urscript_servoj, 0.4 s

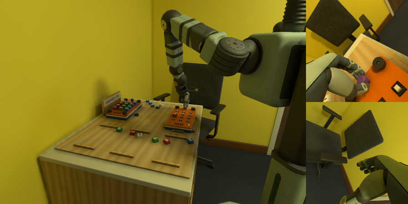R joints 142 53 50 130 66 11 -14, 460 -249 245, 0 0 -100, 100 -10 0, 81, tips 13 -10 103, 18 89 104, 3 90 105, -11 90 102. L joints 123 23 7 117 -12 15 -55, 466 173 59, -3 -2 -100, -82 57 2, 15, tips 13 -23 104, 20 -50 105, 5 -51 105, -9 -36 47. Torso joints 709. Base. Camera -449 585 433, 92 -21 -33, -23 -97 0
servoj([2.4861, 0.9243, 0.8811, 2.2651, 1.1545, 0.1833, -0.2370]) # right
rq_move(0) # right
set_thumb([0.013, -0.010, 0.103]) # right
set_index([0.018, 0.089, 0.104]) # right
set_middle([0.003, 0.090, 0.105]) # right
set_ring([-0.011, 0.090, 0.102]) # right
servoj([2.1515, 0.4082, 0.1192, 2.0347, -0.2028, 0.2675, -0.9589]) # left
rq_move(208) # left
set_thumb([0.013, -0.023, 0.104]) # left
set_index([0.020, -0.050, 0.105]) # left
set_middle([0.005, -0.051, 0.105]) # left
set_ring([-0.009, -0.036, 0.047]) # left
set_torso([0.709])
set_base([0.000, 0.000, 0.0000])

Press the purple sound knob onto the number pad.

servoj([2.4872, 0.9249, 0.8813, 2.2662, 1.1551, 0.1831, -0.2364]) # right
servoj([2.1542, 0.4086, 0.1176, 2.0358, -0.2017, 0.2652, -0.9592]) # left
rq_move(165) # left
set_thumb([0.013, -0.016, 0.104]) # left
set_index([0.020, -0.060, 0.105]) # left
set_middle([0.005, -0.059, 0.105]) # left
set_ring([-0.009, -0.035, 0.050]) # left
